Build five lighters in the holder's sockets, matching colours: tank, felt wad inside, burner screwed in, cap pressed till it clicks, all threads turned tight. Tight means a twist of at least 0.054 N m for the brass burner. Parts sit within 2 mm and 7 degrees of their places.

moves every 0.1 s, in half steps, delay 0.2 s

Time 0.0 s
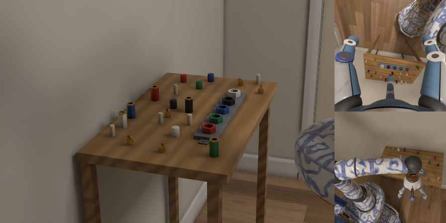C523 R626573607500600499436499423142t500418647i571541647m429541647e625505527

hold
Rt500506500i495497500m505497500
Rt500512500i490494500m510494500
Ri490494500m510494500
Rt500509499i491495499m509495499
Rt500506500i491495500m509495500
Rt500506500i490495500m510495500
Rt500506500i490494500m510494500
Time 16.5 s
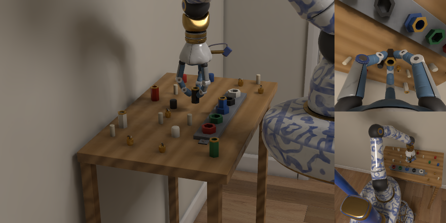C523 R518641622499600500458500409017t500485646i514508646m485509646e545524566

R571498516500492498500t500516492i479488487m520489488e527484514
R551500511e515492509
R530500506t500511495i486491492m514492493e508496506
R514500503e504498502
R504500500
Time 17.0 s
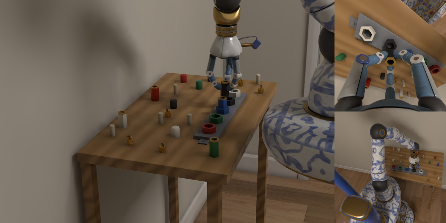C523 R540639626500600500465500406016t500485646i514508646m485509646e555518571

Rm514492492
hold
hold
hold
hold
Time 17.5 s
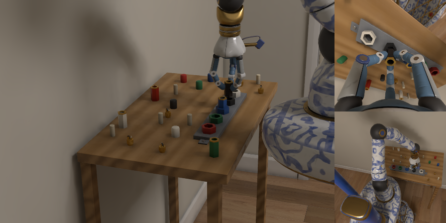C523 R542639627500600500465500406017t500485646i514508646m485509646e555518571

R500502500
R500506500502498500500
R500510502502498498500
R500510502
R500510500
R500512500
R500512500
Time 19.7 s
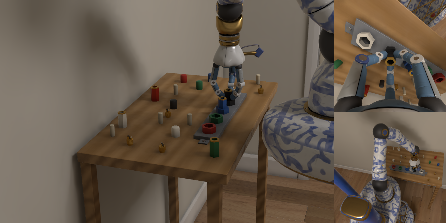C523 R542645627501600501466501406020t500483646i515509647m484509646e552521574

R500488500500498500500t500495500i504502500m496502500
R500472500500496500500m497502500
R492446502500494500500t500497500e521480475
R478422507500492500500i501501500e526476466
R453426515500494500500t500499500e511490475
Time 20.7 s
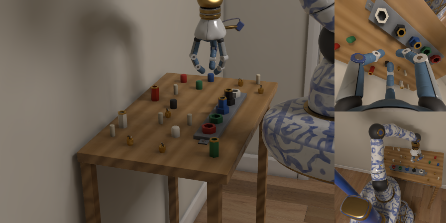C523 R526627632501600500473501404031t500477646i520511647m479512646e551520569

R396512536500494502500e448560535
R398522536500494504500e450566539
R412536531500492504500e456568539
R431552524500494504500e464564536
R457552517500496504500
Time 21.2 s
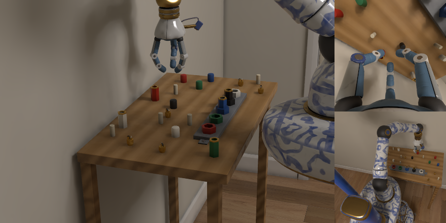C523 R498629643501600500479500402031t500477646i520511647m479512646e536537578

R478540507
R494524502
hold
hold
R502500500500500500500
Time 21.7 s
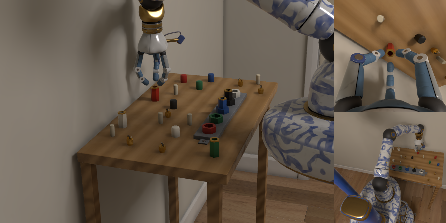C523 R487640646500600500482500402031t500477646i520511647m479512646e530548584

hold
R500500500
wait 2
R500508500500496500500
R500516500500494500500
R500524502500494500500
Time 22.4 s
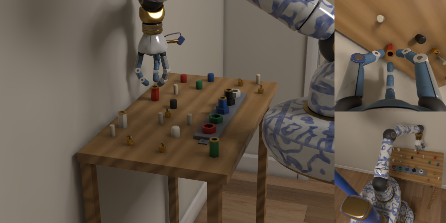C523 R487640646500600500483500402031t500477646i520511647m479512646e530548584

R500526500
R500522500
R500516500
R500510500
R500504500
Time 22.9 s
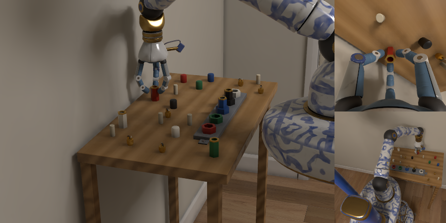C523 R487647646500600500486500401031t500477646i520511647m479512646e529550585

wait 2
Rt500505500i496497500m504497500
Rt500510500m509495500
Rt500505500i495497500
Rt500505500i495498500m505498500
Rt500503499i495498498m503498498
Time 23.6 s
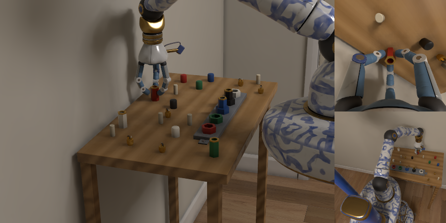C523 R487648646500600500486500401024t500481647i518510647m482510647e529551586

R502498500t500510495i487493493m511494493
R502486498500502500500t500515492i480489488m519489488
R506470492500506500500t500517491i479488487m521488487
R518458467500508500500i480488487e510460461
R533452442500508500500
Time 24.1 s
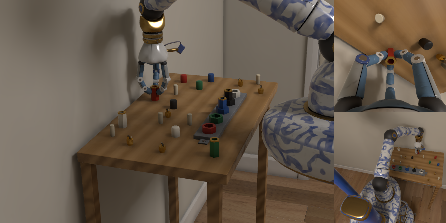C523 R487646646500600500486500401017t500485646i515509646m486508646e529550585

R541460423500506500500
R547474415500506498500i480488487
R549484411500508498500
R549490409498508498500e538450436
R551496409498506498500
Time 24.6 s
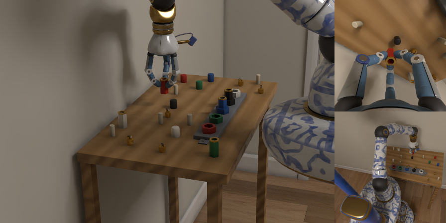C523 R496636630499600501479500402016t500485646i515509646m486508646e536534571

R550500407500506498500
R549500409500508498500
R549500409498508498500
R551502411498508498500e551470455
R549504411498506498500
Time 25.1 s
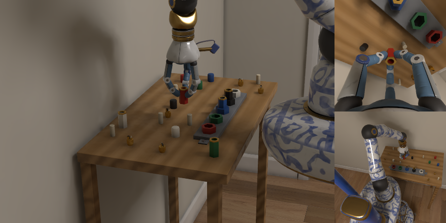C523 R508635608499600501473500404016t500485646i515509646m486508646e549521555

R543506419500506498500
R536508434500506498500
R525510454
R514510473498502500500
Ri481487487m520489487
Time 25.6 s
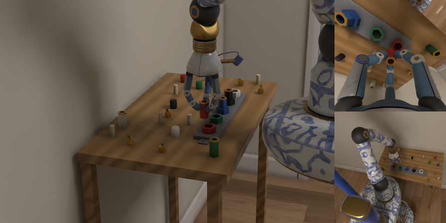C523 R522637583499600501466501406016t500485646i515509646m486508646e563514546

R502500498
R500500500500500498500
hold
hold
hold
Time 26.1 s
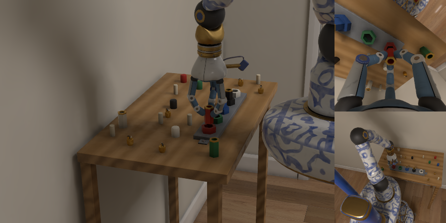C523 R524638579500600500465500406016t500485646i515508646m486508646e564513545

hold
R500502500
R500506502
R500510502
R500510502
R500510502
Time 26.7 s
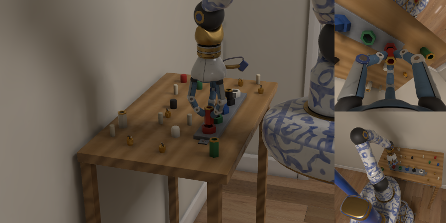C523 R524639579500600500465500406016t500485646i515508646m486508646e563514545

R500510500
R500510500
R500510500
R500510500
R500512500
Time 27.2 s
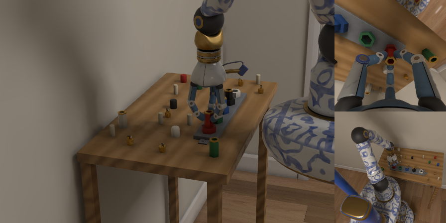C523 R524642580500600500465500406016t500485646i515508646m486508646e560515545

R500512502
R500508502
hold
R502500500
hold
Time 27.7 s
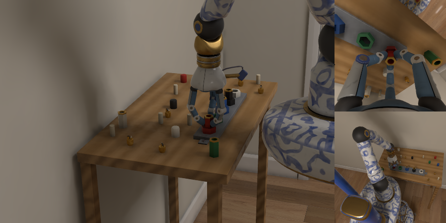C523 R524645580500600500465500406016t500485646i515508646m486508646e557517546

hold
R500500500500502500500t500508496i489493494m510494495
Rt500499500i499500500m501500500
Ri501500500m499500500
Rt500499500i501501500m499501500
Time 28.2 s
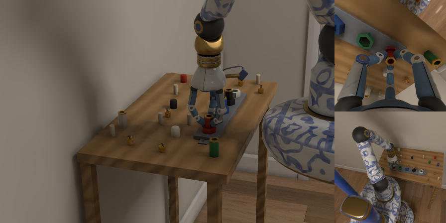C523 R524645580500600500464500407016t500485646i515508646m486508646e558516546

Rt500498500i502501500m499501500
R500500500t500497500i502501500m498501500
R500488500500506500500t500494500i504502500m496502500e508498492
R500474498500514500500i503502500m496502500e519492487
R501458488500518500500e539482484
R502448474500518500500e553478483
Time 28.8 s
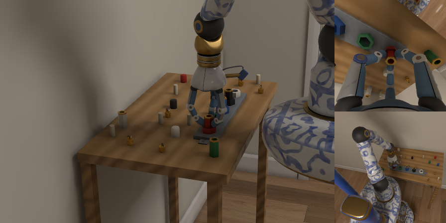C523 R524644580500600500462500407025t500480646i519510647m483510646e558516545

R503462448500518500500e553482477
R503484424498518500500e542490469
R503496412498518500500
R505504412500518500500
R506516426500518500500
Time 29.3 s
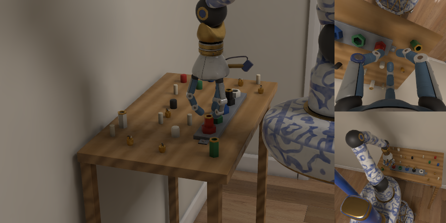C523 R525635569500600500447500415031t500477646i521512647m480511646e571512539

R505524444498516500500
R500524468498510500500
R501520488
R502510496
R500502500
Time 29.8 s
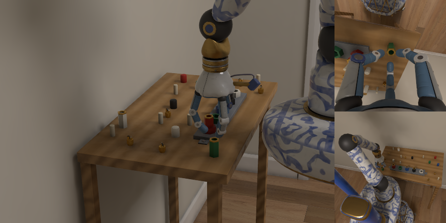C523 R526639551500600501435500424031t500477646i521512647m480511646e573514530

hold
hold
hold
R500508502
R498518502
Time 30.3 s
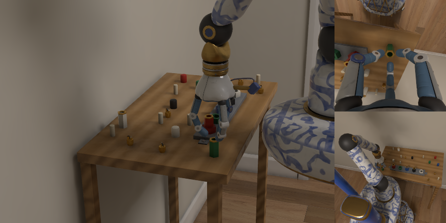C523 R526640551500600500435500424031t500477646i521512647m480511646e572514530

R498524502e477514487
R500524500
R502522500
R500516502
R500510502
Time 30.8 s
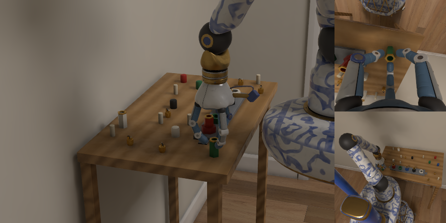C523 R525646551500600500435500424031t500477646i521512647m480511646e567517528

R500504500
hold
R500500500
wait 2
R500500500500502500500t500502500i498499500m502499500
Rt500508500i493496500m504498500
Rt500510500i491495500
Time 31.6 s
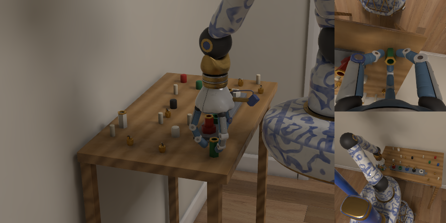C523 R525648551500600500435500424031t500477646i521512647m480511646e565518528

Rt500504500i495498500m504498500
Ri499500500m504498500
R500496500500498500500t500503498i495497497m504498498
R500484502500492500500t500510496i487492493m511494494
R500468504500488500500t500514494i483490490m514492491
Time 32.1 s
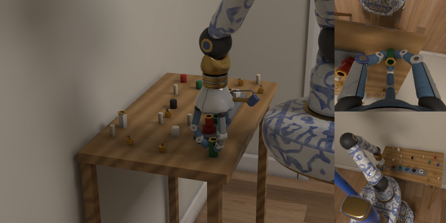C523 R525648551500600500434500425020t500483647i515509647m483510647e565518528

R503444518500486500500i484490491m514492492
R504428538500484500500
R508436562500484500500t500513493i482489489m515491491e543472548
R509454582502484498500t500515493i480488488m517490490
R510474596502486498500t500516491i479487486m519488488
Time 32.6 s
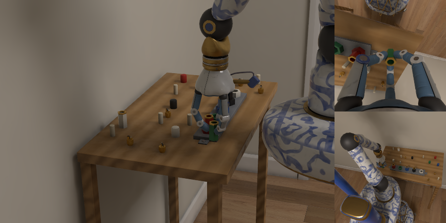C523 R526636555499600500443499418017t500485646i514508646m485509646e575512535

R510490602502486500500
R510502604502484500500
R510514600502484500500t500516492e449514523
R507528586502486498500
R506536566502486500500
